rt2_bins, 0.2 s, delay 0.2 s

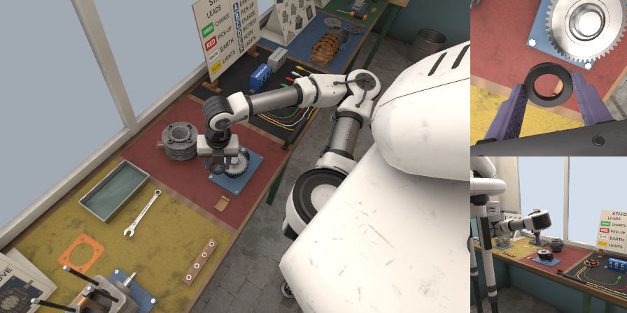R 555 -30 129, 1 1 -100, -68 -73 -1, 50. Base. Camera 234 284 808, 37 -45 -81, -73 -68 5

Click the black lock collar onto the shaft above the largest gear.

0 127 111 116 127 127 118 161 128 128 128
